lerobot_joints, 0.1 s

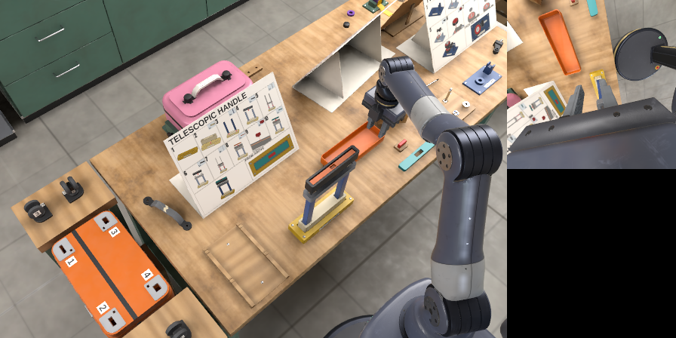R joints 29 39 65 0 77 60, 519 -252 1116, 0 1 -100, -100 -2 0, 32. Torso joints 587. Base. Camera 94 544 2189, 42 -35 -84, -64 -77 0
{"j1.pos": 29.0, "j2.pos": 38.7, "j3.pos": 64.5, "j4.pos": 0.4, "j5.pos": 77.1, "j6.pos": 59.7, "grip.pos": 29, "t1.pos": 587.4, "forward.pos": 0.0, "left.pos": 0.0, "turn_left.pos": 0.0}

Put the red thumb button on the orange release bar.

{"j1.pos": 32.9, "j2.pos": 44.5, "j3.pos": 61.3, "j4.pos": 0.2, "j5.pos": 74.3, "j6.pos": 55.8, "grip.pos": 29, "t1.pos": 587.4, "forward.pos": -0.1, "left.pos": 0.1, "turn_left.pos": 0.0}
